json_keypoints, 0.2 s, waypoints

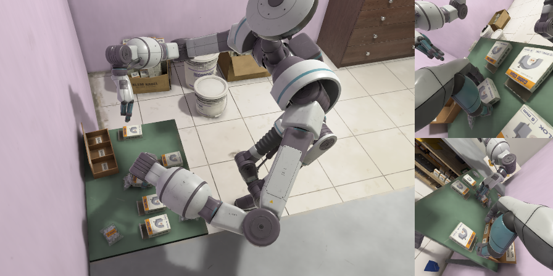R 688 -195 940, 16 -1 -99, 4 100 0, 44, tips 21 14 150, 22 102 151, 8 54 93. L 669 91 827, 24 -8 -97, 33 95 0, 62, tips 21 -17 153, 29 -99 154, 6 -99 154. Base. Camera 727 979 2036, -23 -63 -74, -95 31 3
{"right": {"points": [668.5, -193.8, 1058.4, 686.7, -227.1, 940.2, 689.5, -163.3, 939.9], "thumb": [20.8, 14.1, 150.1], "index": [21.5, 102.3, 151.3], "middle": [8.5, 54.4, 92.9]}, "left": {"points": [640.9, 100.9, 943.4, 682.7, 129.9, 827.2, 655.9, 52.3, 827.2], "thumb": [21.1, -16.6, 153.2], "index": [29.5, -98.7, 154.3], "middle": [5.5, -99.4, 154.4]}, "base": [0.0, 0.0, 0.000]}

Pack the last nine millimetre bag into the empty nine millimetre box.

{"right": {"points": [668.6, -193.8, 1058.6, 686.8, -226.9, 940.4, 689.6, -163.4, 940.1], "thumb": [20.8, 13.9, 150.1], "index": [21.7, 102.3, 151.1], "middle": [8.5, 54.5, 91.8]}, "left": {"points": [636.5, 102.1, 948.9, 675.8, 124.5, 832.7, 654.2, 60.7, 832.7], "thumb": [21.7, -30.1, 152.1], "index": [29.2, -90.3, 153.4], "middle": [5.8, -95.3, 154.1]}, "base": [-0.1, -0.2, 0.000]}
